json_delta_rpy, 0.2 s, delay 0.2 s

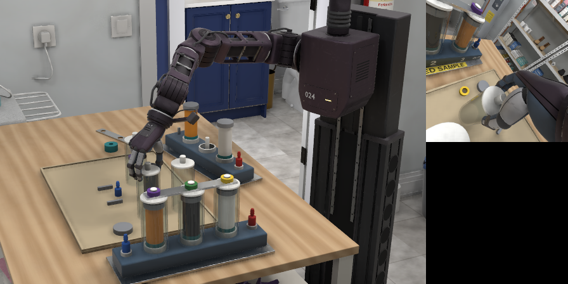R 696 -91 127, -1 0 -100, 100 0 -1, 51, tips 13 9 105, 20 72 105, 5 72 105, -8 33 52, -17 33 47. Base. Camera 1730 1072 847, -68 -63 -38, -68 73 1

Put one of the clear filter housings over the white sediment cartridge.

{"arm": {"position": {"x": -0.8, "y": 0.5, "z": 38.2}, "grip": 0.45, "ring": {"ring_x": 0.1, "ring_y": 0.0, "ring_z": -1.6}, "little": {"little_x": 0.0, "little_y": 0.5, "little_z": -1.1}}}
